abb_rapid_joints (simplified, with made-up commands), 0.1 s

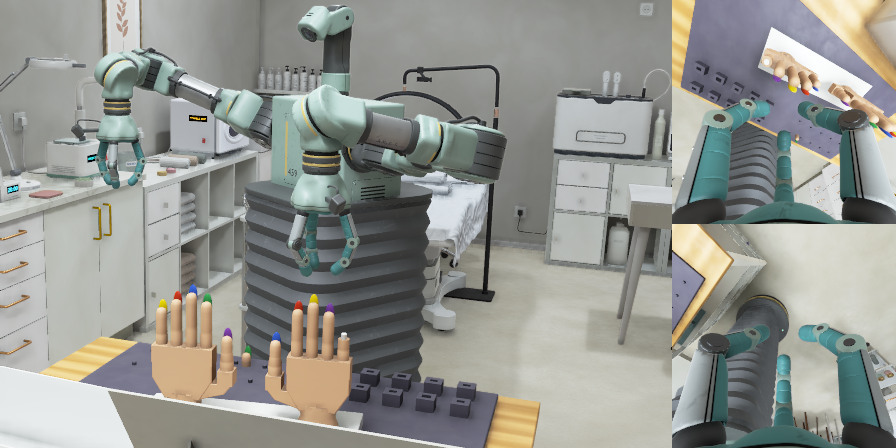R joints 124 55 -111 116 -104 107 -29, 417 -281 306, 0 0 -100, -61 -79 0, 39, tips 0 -28 146, 24 14 146, -24 14 147. L joints 110 75 -96 97 -130 129 -14, 423 486 290, 0 1 -100, 99 16 0, 38, tips 0 27 146, 24 -13 146, -24 -14 146. Torso joints 478. Base. Camera 1232 1550 653, -60 -77 -22, -79 61 4
T_ROB_R: MoveAbsJ [123.7,55.3,-111.4,116.1,-104.1,106.6,-29.4], v10, fine, tool0;
T_ROB_R: g_MoveTo 39.5;
T_ROB_R: Set_thumb [0.0,-27.7,146.3];
T_ROB_R: Set_index [23.6,14.2,146.2];
T_ROB_R: Set_middle [-24.3,13.8,146.7];
T_ROB_L: MoveAbsJ [110.1,74.6,-96.0,97.2,-129.9,129.0,-14.4], v10, fine, tool0;
T_ROB_L: g_MoveTo 38.1;
T_ROB_L: Set_thumb [0.0,26.8,146.1];
T_ROB_L: Set_index [23.5,-13.2,146.2];
T_ROB_L: Set_middle [-23.8,-13.7,146.1];
Set_torso [478.1];
Set_base [0.0,0.0,0.0];

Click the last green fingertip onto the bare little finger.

T_ROB_R: MoveAbsJ [123.7,55.2,-111.5,116.1,-104.1,106.6,-29.4], v10, fine, tool0;
T_ROB_R: Set_thumb [0.0,-26.9,146.3];
T_ROB_R: Set_index [23.8,14.2,146.1];
T_ROB_R: Set_middle [-24.4,13.8,146.6];
T_ROB_L: MoveAbsJ [106.6,72.6,-91.4,108.7,-126.0,127.2,-0.7], v500, fine, tool0;
T_ROB_L: g_MoveTo 39.1;
T_ROB_L: Set_thumb [0.0,27.8,146.3];
T_ROB_L: Set_index [23.9,-13.5,146.2];
T_ROB_L: Set_middle [-24.5,-13.7,146.2];
Set_base [-0.1,0.0,0.0];
